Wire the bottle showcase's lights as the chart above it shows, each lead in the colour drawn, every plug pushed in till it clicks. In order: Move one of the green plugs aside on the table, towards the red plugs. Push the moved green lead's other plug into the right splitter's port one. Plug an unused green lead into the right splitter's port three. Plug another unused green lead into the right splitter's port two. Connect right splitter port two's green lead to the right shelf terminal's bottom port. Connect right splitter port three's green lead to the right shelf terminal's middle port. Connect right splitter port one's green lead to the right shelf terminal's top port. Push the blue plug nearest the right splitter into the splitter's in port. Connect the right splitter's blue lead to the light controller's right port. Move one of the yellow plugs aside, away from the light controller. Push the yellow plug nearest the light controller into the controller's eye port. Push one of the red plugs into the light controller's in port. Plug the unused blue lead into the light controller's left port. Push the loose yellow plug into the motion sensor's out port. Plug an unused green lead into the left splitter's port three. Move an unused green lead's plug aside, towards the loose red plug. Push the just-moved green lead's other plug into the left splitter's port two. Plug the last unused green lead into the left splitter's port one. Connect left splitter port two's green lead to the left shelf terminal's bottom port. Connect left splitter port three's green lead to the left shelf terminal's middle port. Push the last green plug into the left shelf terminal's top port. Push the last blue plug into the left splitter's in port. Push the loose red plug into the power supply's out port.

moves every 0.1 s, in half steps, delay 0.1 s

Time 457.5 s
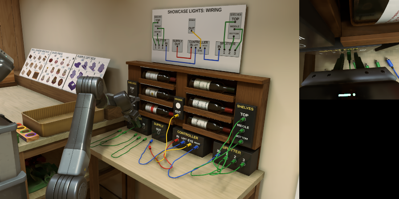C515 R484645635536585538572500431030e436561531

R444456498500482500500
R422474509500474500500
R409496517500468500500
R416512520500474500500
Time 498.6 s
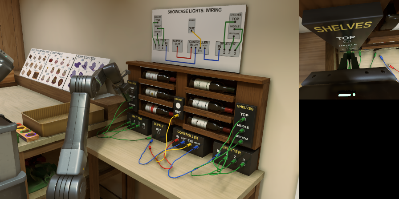C515 R470605643537585538572500431011e429561531

R507498505
R507498505
R507496505
R509496505
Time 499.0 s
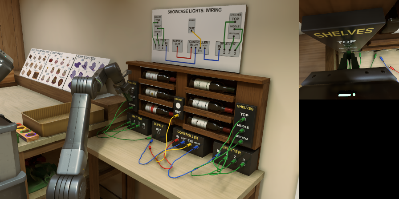C515 R471606644536585538572500431011e430563533

R511496508
R513498510
R511498510
hold
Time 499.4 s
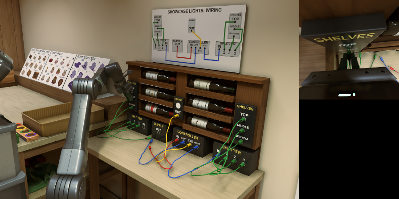C515 R472605646536585537572500431011e431564535

R507496505
hold
hold
R506496503504498499519
R504496501
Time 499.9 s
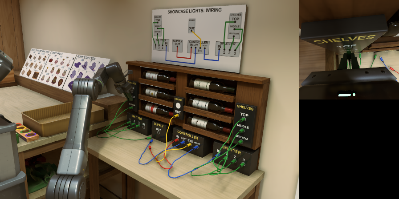C515 R472606646536586537572500431011e431565535

hold
R504496501502500498500
hold
hold
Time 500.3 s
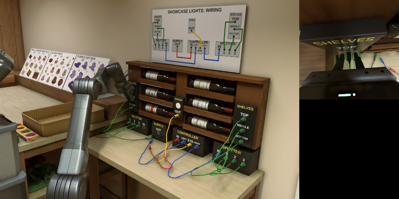C515 R473606646536585538572500431030e431564535

hold
hold
hold
hold
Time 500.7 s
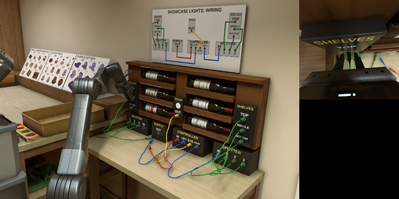C515 R473605646536585538572500431030e431564534

hold
R490486484
R480474471
R479470447500504500500
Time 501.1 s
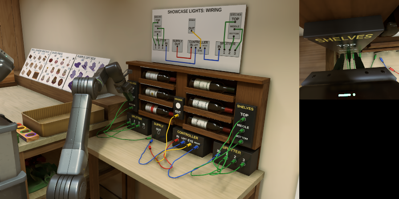C515 R471604645536585538572500431030e431563533

R490482426500508500500
R507502406500512500500
R524524398500516500500
R541548407500520500500
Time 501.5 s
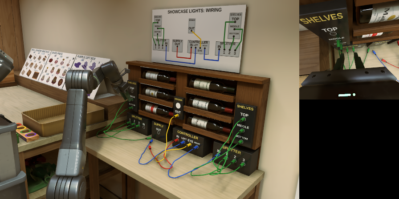C515 R471602628539585536568500426030e429553519

R553566425500524500500
R562580448498526500500
R567586467498526500500
R570590480500526500500
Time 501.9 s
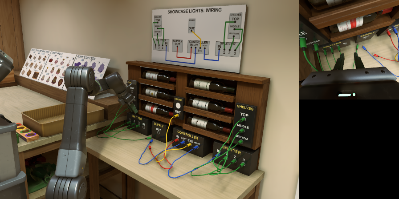C515 R483617614545585528554500416030e432548511

R568586487500526500500
R558574492500522500500
R546560492500518500500
R531540492500512500500
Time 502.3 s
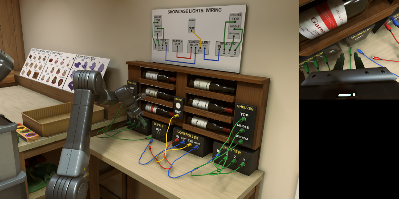C515 R496635612549585520538500407030e437553519

R521526495500508500500
R512514498
hold
hold
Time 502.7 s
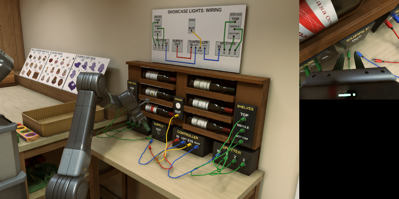C515 R500641612550585517533500406030e440556523

R500498498
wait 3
R502512500502502500500
R504528503502504500500
R506544503500504500500
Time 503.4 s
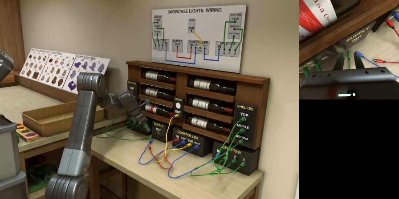C515 R500642612550585518533500405030e440556523

R504550503
R502546500500502498500
R500536498
R498522498
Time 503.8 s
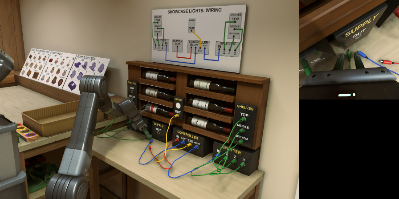C515 R501653613551585516530500405030e441560528

R500512498
hold
hold
R499498496
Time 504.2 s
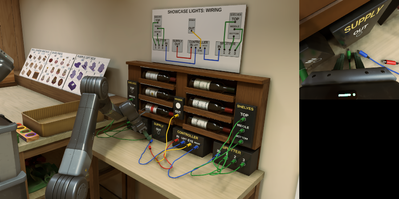C515 R501656613551585516530500405030e442561530

hold
R500498498500500500470
hold
hold
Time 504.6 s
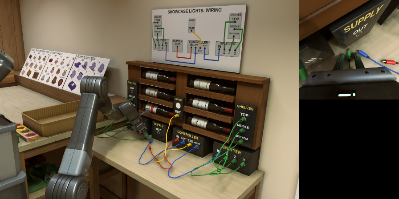C515 R501656613551585516530500405030e442561529

hold
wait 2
R499496496
R493482491
R486466484
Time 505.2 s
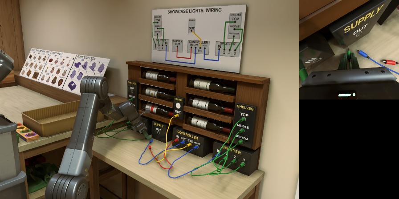C515 R501656613551585516530500405012e442561529

R479444477
R473428474
R463414479500496502500
R454410485500490500500
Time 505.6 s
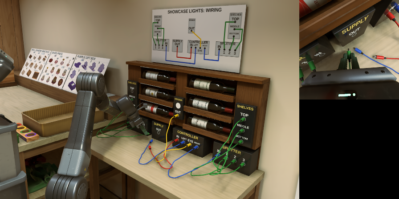C515 R497645609551585516530500405012e438555522

R444410496500486500500
R437414505500484500500
R434416511500482500500
R432418513500480500500
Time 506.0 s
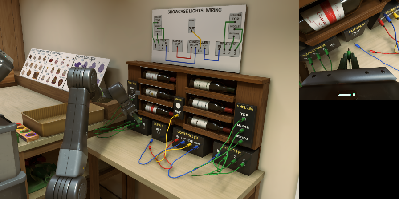C515 R485626608549585521539500408012e433549512

R431418515500480500500
R433418517500480502500
R435418519500478502500
R436420525500478500500
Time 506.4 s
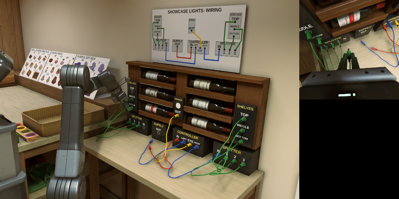C515 R471609612545585528553500415012e428546506

R447426545500476500500
R462438565500476500500
R494462584500480500500
R522484590502486500500
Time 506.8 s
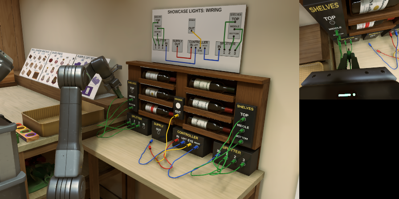C515 R460595619540585534565500424012e425548510

R539498578502492500500
R540500558502494500500
R533500537
R521500521
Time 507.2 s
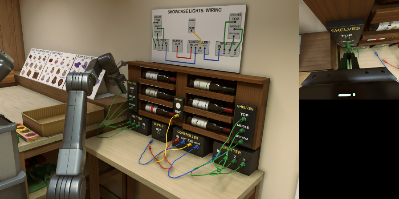C515 R465592638536585538572500431012e428558527

R513498510
R506498503
R502498498
hold
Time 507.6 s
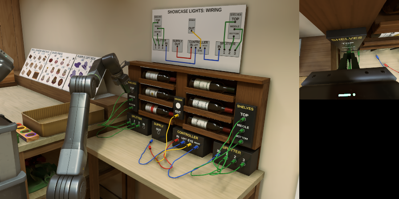C515 R468592642536585539572500431012e429561531

hold
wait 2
R502498500
R504498503
R505500505
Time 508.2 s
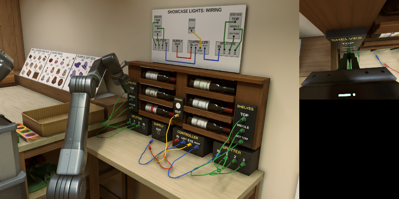C515 R469592642536585539572500431012e429561531

R508500503
R508498503
R507496505
R507498505
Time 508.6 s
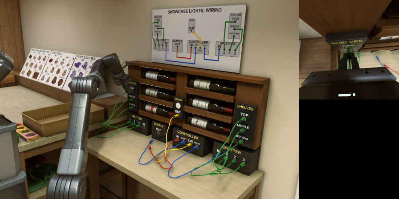C515 R470592643536585539572500431012e430563533

R507498505
R507498505
R509498507
R511498508
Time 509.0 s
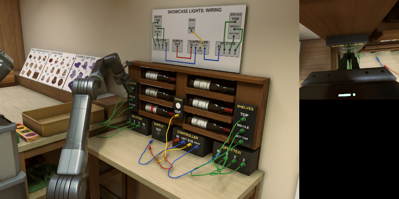C515 R471592645536585538572500431012e430565535

R513498510
R511498510
R507498505
hold
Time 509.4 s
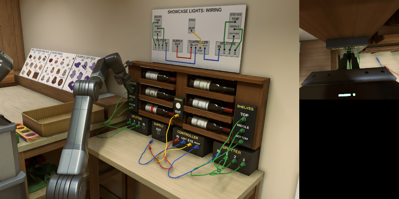C515 R472592646536586537572500431012e431567538

hold
R506498503502500498518
R504498501
hold
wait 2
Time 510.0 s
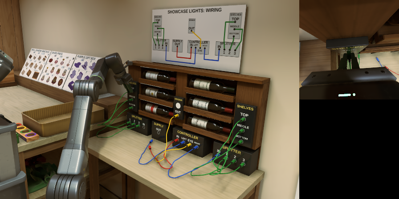C515 R472592646536585538572500431013e431567538

hold
hold
hold
hold
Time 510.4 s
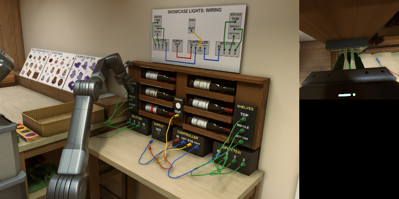C515 R473592646536585538572500431030e431567537

R490486486
R482474473
R481470451502498500500
R487480434500494500500
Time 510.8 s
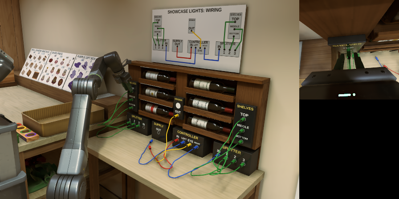C515 R470589643536585538572500431030e430564535

R502500415500492500500
R517524407500488500500
R532540405500486500500
R537548412500486500500
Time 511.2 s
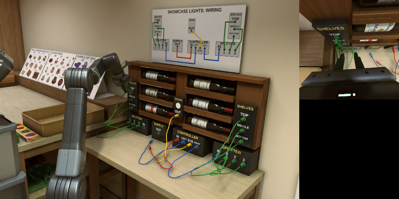C515 R472591625534584542577500437030e430550514

R543560427498486500500
R547570440498486500500
R553578453500486502500
R556580463500486500500
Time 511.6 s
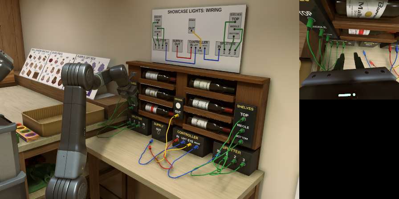C515 R481605611529585545584500445030e433543500

R557582472500486500500
R556584478500486500500
R557584480500488500500
R555582480500488500500
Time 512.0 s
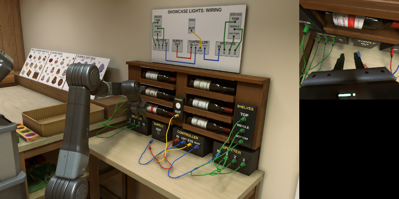C515 R494623606524585548589500455030e438544500

R547570482500488500500
R536556485500490500500
R526538489
R517524492500496500500
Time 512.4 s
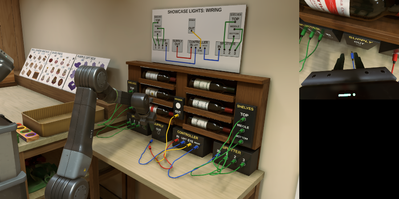C515 R503638602520585549592501462030e444547504

R509512493
R505506497
hold
hold
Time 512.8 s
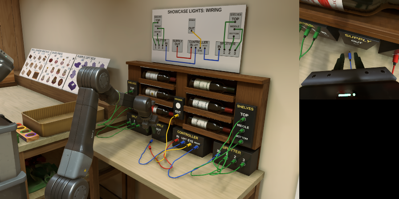C515 R505641602519585550593500463030e446548506

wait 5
R498498498
hold
hold
R498512498
R498530498
R498546500
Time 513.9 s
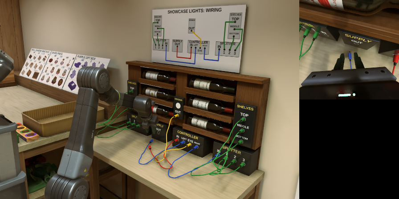C515 R505642602519585550593500463030e446548506

R498550500500498498500
R498546498
R500534498500500500500
R500522498
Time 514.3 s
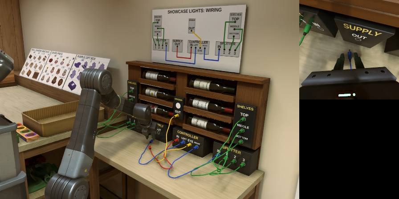C515 R505652602520585550593500464030e448550511

R500512498
R498506498
hold
hold
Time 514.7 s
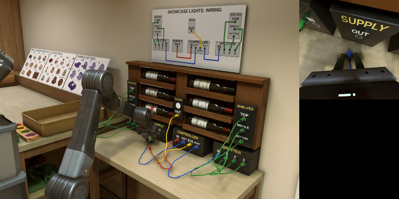C515 R505656602519585549593500463030e449551512

R500498498
hold
hold
R500498498500500500470
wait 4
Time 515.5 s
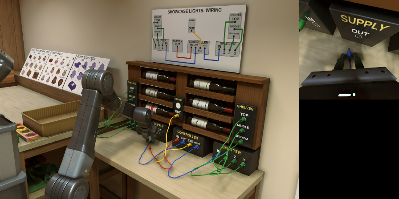C515 R505656602519585549593500463029e449551513

hold
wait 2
R498488500
R496470501
R491448507
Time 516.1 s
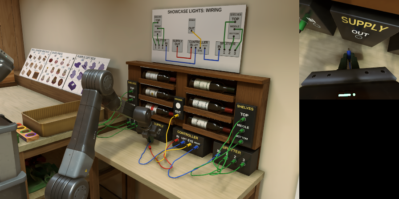C515 R505654602519585549593500463011e449551512

R486430510500502500500
R474428525500510500500
R458438542500522500500
R443458561500534500500
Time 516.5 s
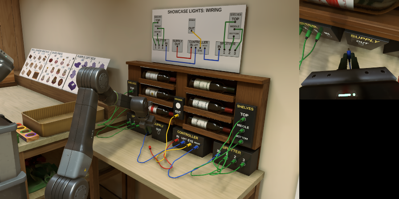C515 R500641606522585548591500459011e445548508

R434482567500542500500
R443506563502540498500
R463526549502530498500
R483532532502518500500
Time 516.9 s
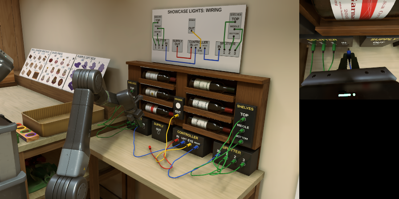C515 R488639620535585540576499435011e438552516

R496530516
R501520506
R502510500
R502502498
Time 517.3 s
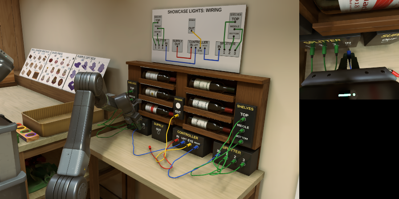C515 R487645624537585538572500431011e437556523

hold
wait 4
R500498500
R504498503
R507500505
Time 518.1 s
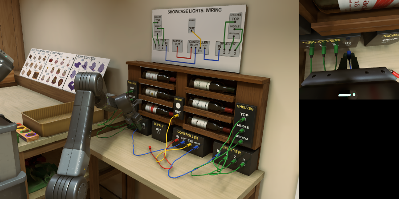C515 R487645624537585538572500431011e437556523

R507500505
R507498505
R507496505
R507498505
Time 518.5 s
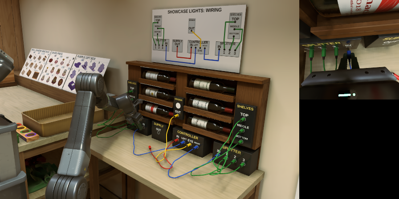C515 R489645625537585538572500431011e438557525

R507498505
R507498505
R509498507
R509498507
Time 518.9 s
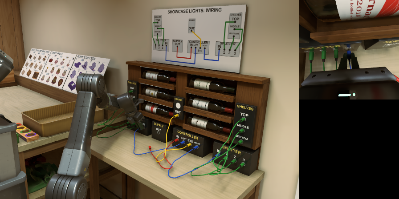C515 R490645627537585538572500431011e439558526

R511500510
R511500510
hold
hold
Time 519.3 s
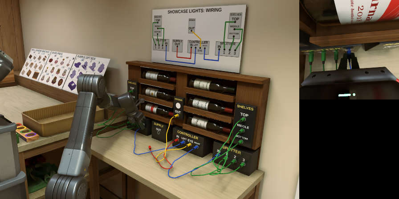C515 R491645628536585538572500431011e439559527

hold
R504498503502500498519
R502498500
hold
hold
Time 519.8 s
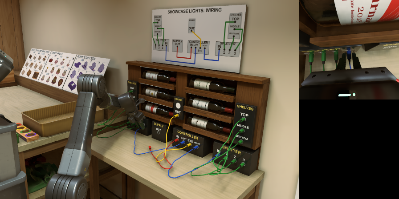C515 R491645628536585538572500431019e439559527

hold
hold
hold
hold
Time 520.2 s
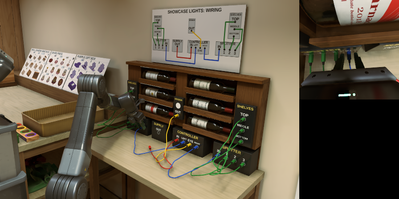C515 R491645628537585538572500431030e439559527

R495482493
R492464485500498500500
R495452467500490500500
R501458448500478500500
R514476427500464500500
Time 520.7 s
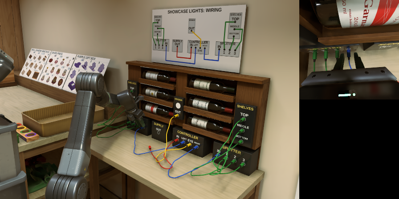C515 R490639625536585539574500433030e438555522

R522498412500454500500
R529508407500448502500
R530510405500446502500
R528510405500446500500
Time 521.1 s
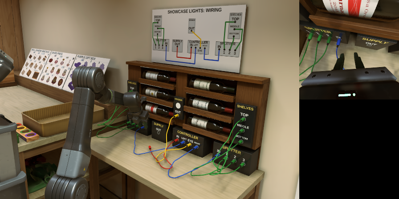C515 R494637610524585547589500455030e441547507

R525510409500448500500
R521508420500454500500
R517506436500464500500
R512504455498474500500
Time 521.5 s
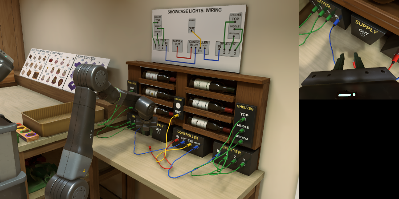C515 R500640589502584554600500496030e446544496

R508502471498482500500
R504502482500490500500
R501500490500496500500
hold
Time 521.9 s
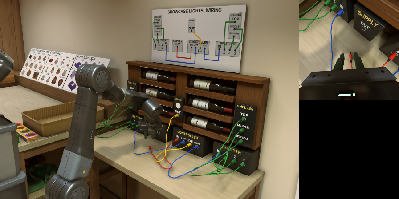C515 R502641582495585553600500510030e448544494

hold
hold
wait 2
R501514496
R503530494
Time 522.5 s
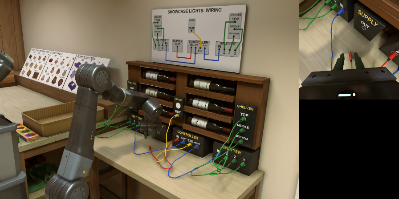C515 R502641581494585553599500511030e448544494

R505546495
R505552497
R502546498
R500534498
